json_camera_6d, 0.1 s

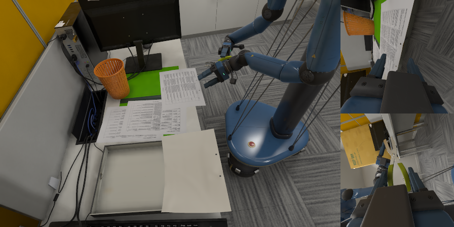R 312 -313 1131, -37 75 -55, 17 64 75, 60. L 173 -167 992, -81 43 39, 58 49 65, 60. Base. Camera 1436, -11 -63 -76
{"right": {"position": [0.312, -0.313, 1.131], "rotation": [-0.913, -0.187, 0.362, 0.168, 0.637, 0.752], "gripper": 0.060}, "left": {"position": [0.173, -0.167, 0.992], "rotation": [-0.085, -0.756, 0.649, 0.578, 0.493, 0.650], "gripper": 0.060}, "base": [0.000, 0.000, 0.000]}

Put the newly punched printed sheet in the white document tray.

{"right": {"position": [0.312, -0.313, 1.131], "rotation": [-0.913, -0.187, 0.362, 0.167, 0.638, 0.751], "gripper": 0.059}, "left": {"position": [0.157, -0.162, 0.996], "rotation": [-0.086, -0.759, 0.645, 0.547, 0.505, 0.667], "gripper": 0.060}, "base": [0.000, 0.000, 0.000]}
